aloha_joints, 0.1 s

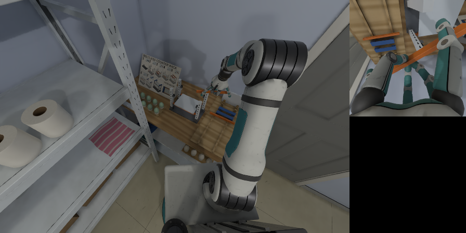R joints 14 30 98 5 39 -12, 652 -132 300, 22 1 -98, 97 -10 22, 6, tips 0 -11 146, 89 -29 145, 7 9 145, -6 9 146, -97 -31 142. Torso joints 857. Base. Camera 14 182 952, 57 -3 -82, -6 -100 0
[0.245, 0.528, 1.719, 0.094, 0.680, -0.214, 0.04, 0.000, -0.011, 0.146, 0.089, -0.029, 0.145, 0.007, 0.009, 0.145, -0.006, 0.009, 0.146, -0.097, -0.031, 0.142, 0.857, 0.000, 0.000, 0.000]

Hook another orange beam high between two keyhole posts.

[0.144, 0.603, 1.580, 0.058, 0.807, 0.096, 0.00, 0.000, 0.011, 0.130, 0.089, -0.029, 0.146, -0.004, -0.006, 0.133, 0.005, -0.008, 0.134, -0.096, -0.031, 0.142, 0.857, 0.000, 0.000, 0.000]
